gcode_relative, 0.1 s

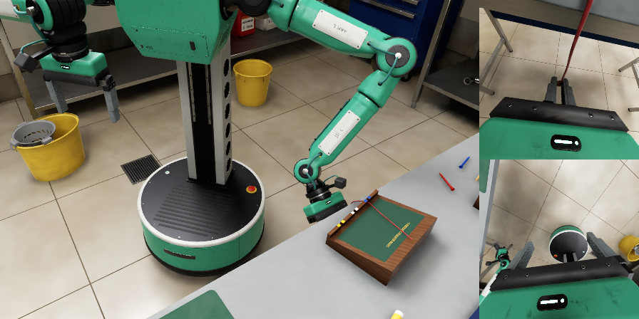R 599 33 1078, 0 0 -100, 0 -100 0, 110. L 422 589 655, 53 58 -62, 75 -66 2, 10. Camera 1146 509 1493, -74 -21 -64, -28 96 0

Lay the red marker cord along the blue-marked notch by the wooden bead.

T2 G91 G1 X0.0 Y0.0 Z0.0 A0.0 B0.0 C0.0 S0.4
